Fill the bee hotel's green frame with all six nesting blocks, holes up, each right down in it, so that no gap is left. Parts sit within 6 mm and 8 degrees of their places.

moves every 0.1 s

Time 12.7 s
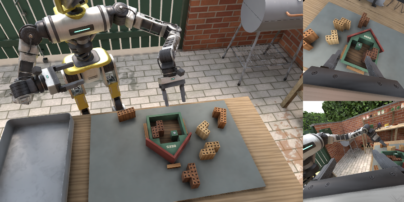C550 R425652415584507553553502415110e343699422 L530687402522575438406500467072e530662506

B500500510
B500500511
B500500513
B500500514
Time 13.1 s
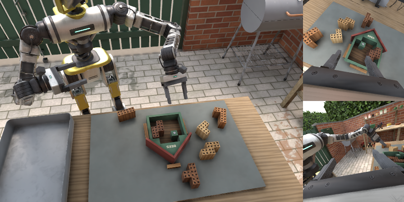C550 R428652415582507556556502417110e346699420 L534687407524575439407500464072e530662510

B500500515
B500500515
B500500516
B500500517
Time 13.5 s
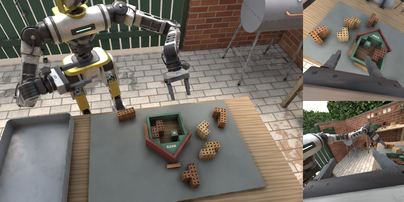C550 R431652416580507560560502420110e350699417 L537687412526575440408500460072e530662516

B500500517
B500500518
B500500518
B500500518
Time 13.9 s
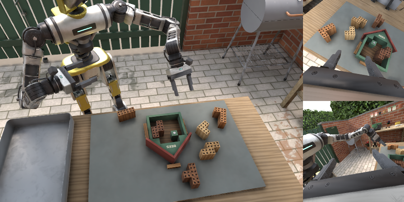C550 R437652418576507564564502423110e354699414 L543687420530575441411500455072e529662523

B500500517
B500500517
B500500517
B500500516
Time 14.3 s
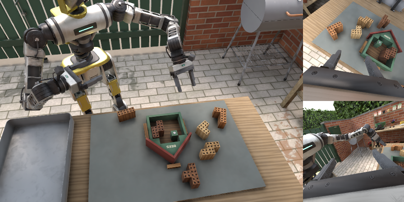C550 R441652420573507568568502427110e359699412 L547687427533575443413500450072e528662529

B500500515
B500500514
B500500513
B500500511
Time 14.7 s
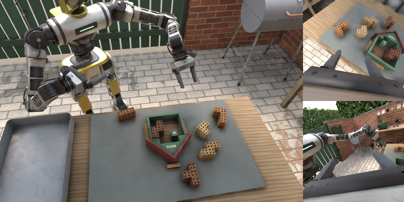C550 R444652421570507571571502430110e363699410 L550687433535575444416500446072e527662534

B500500510
B500500509
B500500507
B500500505
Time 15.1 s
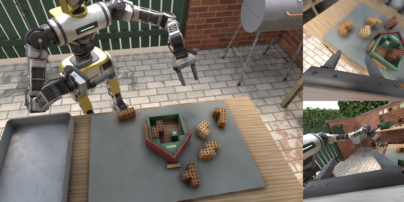C550 R446652423568507573573502432110e365699409 L552687437536575445417500444072e526662537

B500500504
hold
hold
hold
B500500501
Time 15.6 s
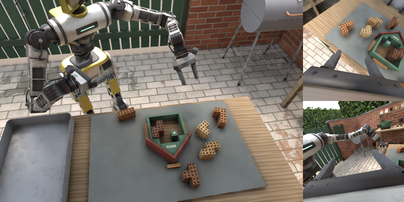C550 R447652423568507573573502432110e366699409 L552687438537575446417500444072e525662538

B500500502
B500500503
B500500503
B500500503
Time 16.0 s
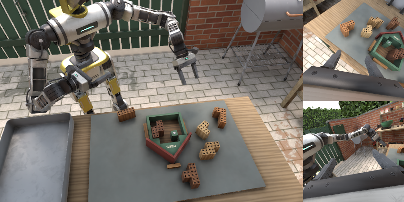C550 R448652423567507574574502433110e367699408 L553687439537575446418500443072e525662539

B500500504
B500500505
B500500505
B500500506
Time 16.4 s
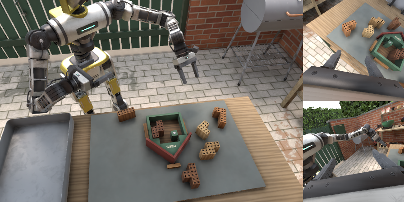C550 R449652424566507575575502434110e368699408 L553687441538575446419500442072e525662541

B500500506
B500500507
B500500507
B500500507
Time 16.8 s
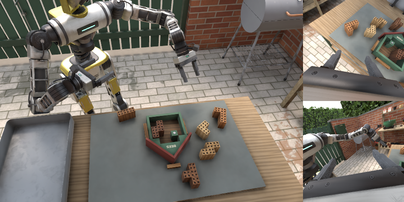C550 R450652425564507576576502435110e370699407 L555687444539575447420500440072e524662543

B500500507
B500500508
B500500509
B500500509
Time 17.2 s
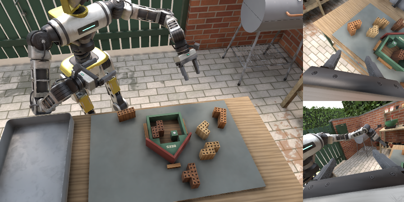C550 R452652426563507578578502437110e372699406 L556687448540575448421500438072e523662546

B500500509
B500500509
B500500509
B500500509
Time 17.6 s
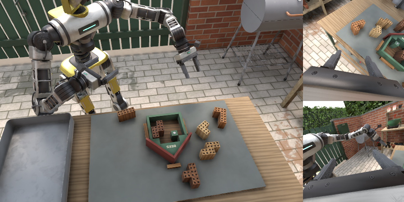C550 R454652427561507579579502439110e375699405 L557687452542575449423500436072e522662549

B500500509
B500500509
B500500509
B500500509
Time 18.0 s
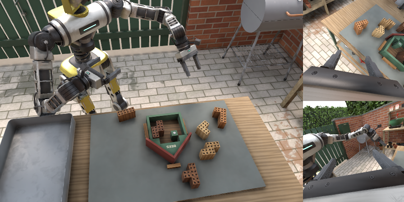C550 R456652428558507581581502441110e377699405 L559687456543575450425500434072e520662552

B500500509
B500500508
B500500508
B500500508
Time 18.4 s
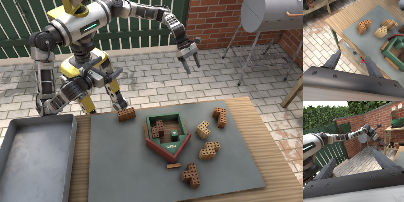C550 R458652430556507582582502443110e380699404 L560687460544575452426500432072e519662555

B500500508
B500500508
B500500507
B500500506
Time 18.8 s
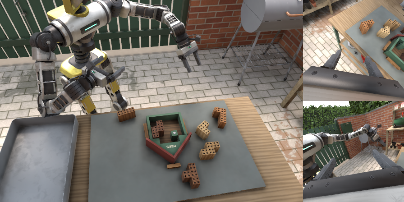C550 R460652431554507584584502445110e382699403 L561687464545575453428500431072e518662558

B500500506
B500500506
B500500506
B500500505
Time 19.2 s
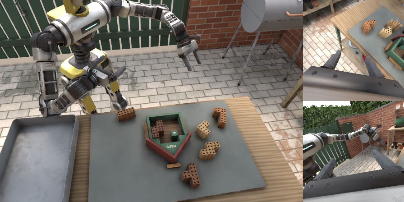C550 R461652432553507585585502447110e384699403 L561687466546575453429500429072e517662560

B500500504
B500500503
B500500503
B500500503
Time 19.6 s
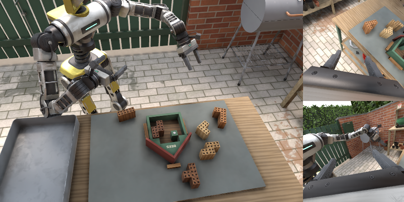C550 R462652433552507585585502448110e385699403 L562687468547575454430500429072e516662561

hold
B500500501
hold
B500500501
B500500502
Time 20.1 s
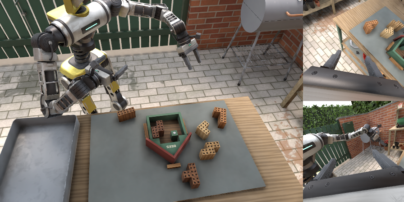C550 R462652433552507585586502448110e385699403 L562687469547575454430500428072e516662561

B500500504
B500500506
B500500508
B500500510
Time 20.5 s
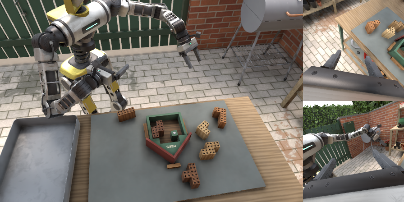C550 R463652434550507586587502450110e387699402 L563687472548575455432500427072e515662563

B500500512
B500500513
B500500514
B500500516
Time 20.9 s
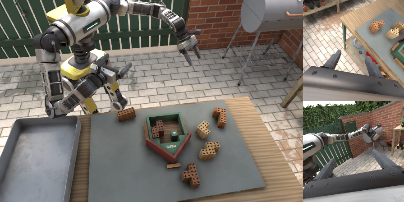C550 R466652436546507588588502453110e391699402 L564687478550575457435500424072e513662567

B500500517
B500500517
B500500517
B500500517
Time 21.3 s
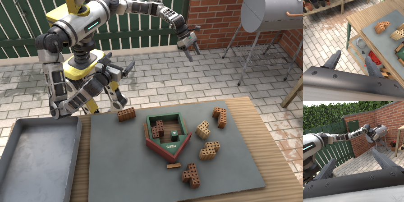C550 R469652440542507591591502458110e396699401 L565687487552575460439500421072e509662573

B500500518
B500500517
B500500516
B500500515
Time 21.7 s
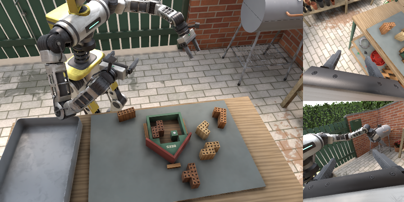C550 R472652443538507592593502462110e401699401 L565687494553575462442500418072e505662578

B500500515
B500500513
B500500511
B500500509
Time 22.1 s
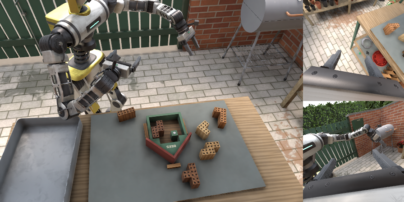C550 R475652446534507594594502466110e405699401 L565687501555575464446500416072e502662582

B500500508
B500500506
B500500504
B500500502
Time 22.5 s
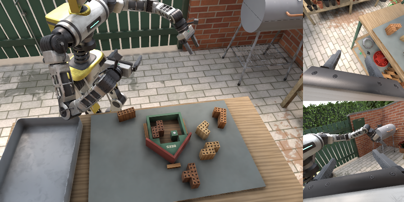C550 R476652447532507594595502468110e407699401 L565687503556575465447500415072e501662584

B500500510
B500500526
L500500502 B500500542
B500500548
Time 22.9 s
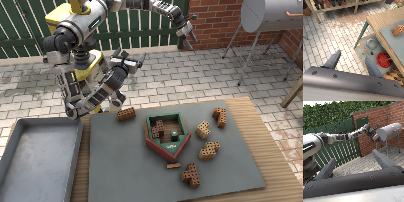C550 R480652453524507597597502476110e414699401 L565687518559575470455500411072e495662590

R500500501 B500500542
B500500525
B504500508
L500500498 B517500500
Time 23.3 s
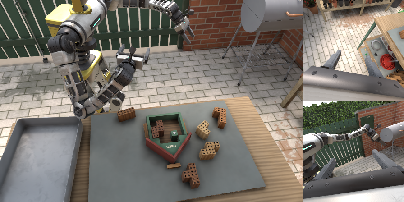C550 R483652458517507598598502482110e423699402 L564687528560575474461500408072e488662598

B533500499
B545500499
B549500499
B544500500
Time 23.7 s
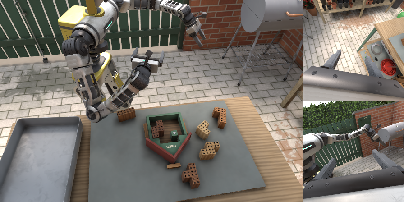C550 R500652453518507598598502482110e439699398 L580688523560576474460500408072e504662593

R499499500 B531500501
R498499500 B513500500
hold
B497500497
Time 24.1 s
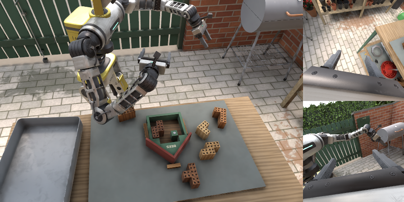C550 R508652451518507598598502482110e447699396 L588688520560576474460500408072e512662591

B499500495
B500500493
B500500491
B500500490
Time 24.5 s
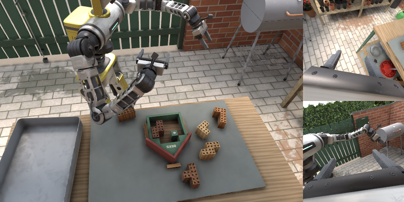C550 R506652449520507598598502480110e444699395 L588687517560575472458500409072e514662589

B501500488
B501500487
B500500485
B500500484
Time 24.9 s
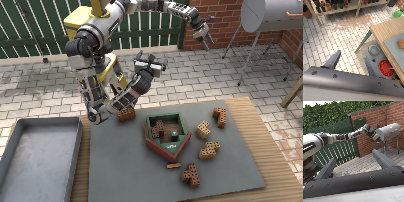C550 R504652446524507597597502476110e441699395 L589687510558575470455500411072e517662586

B500500483
B500500483
B500500483
B500500483
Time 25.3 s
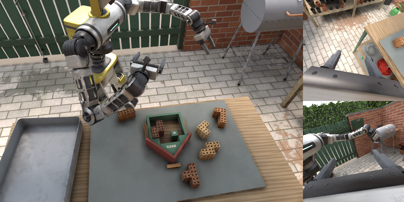C550 R502652443528507596596502471110e435699394 L590687503557575468451500413072e522662581

B500500483
B500500483
B500500483
B500500484
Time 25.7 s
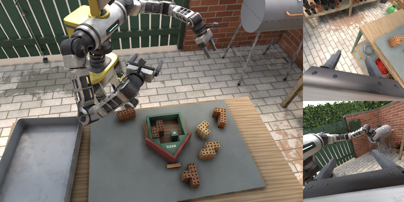C550 R499652439534507594594502466110e430699394 L590687494555575464446500416072e526662576

B500500486
B500500487
B500500488
B500500490
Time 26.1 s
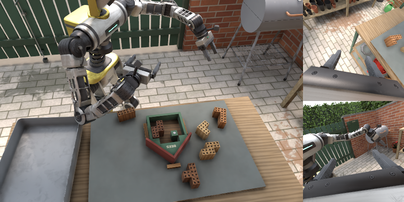C550 R497652436537507593593502463110e426699394 L590687488554575462443500418072e529662572

B500500492
B500500494
B500500496
B500500498
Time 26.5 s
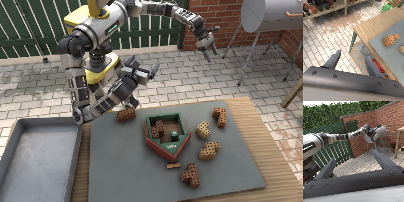C550 R496652435539507592592502461110e424699394 L589687485553575461441500419072e531662570

hold
B500500499
hold
B500500498
B500500497
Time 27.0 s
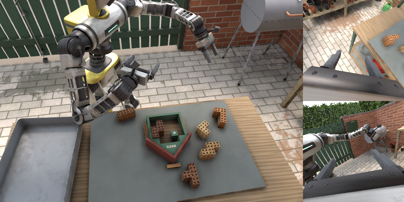C550 R495652435539507592592502461110e424699394 L589687485553575461441500419072e531662570

B500500497
B500500497
B500500496
B500500495
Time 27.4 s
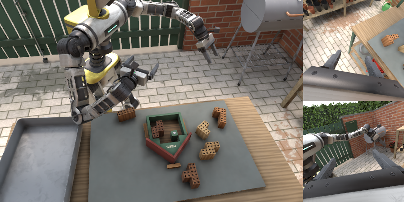C550 R495652434540507591591502460110e423699394 L589687483552575461440500420072e532662569

B500500495
B500500494
B500500494
B500500493
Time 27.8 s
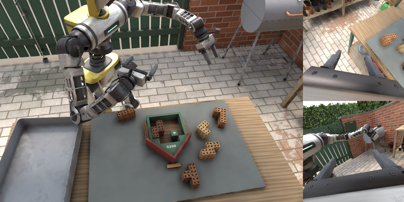C550 R494652433542507591591502458110e421699395 L589687480552575460439500421072e533662567

B500500493
B500500493
B500500492
B500500492
